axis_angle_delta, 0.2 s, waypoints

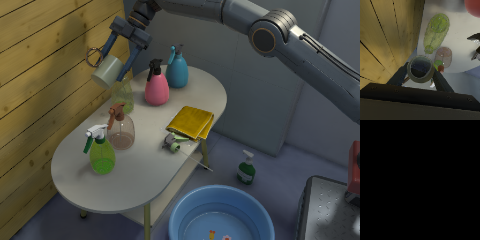R 1018 -75 589, 28 66 -70, -96 13 -26, 72. Camera 494 827 1337, 21 -70 -68, -94 -33 5

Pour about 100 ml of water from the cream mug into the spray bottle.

position: 0.0 0.0 0.2; rotation: 0.98 -0.21 0.00 1.5; gripper: 6.3
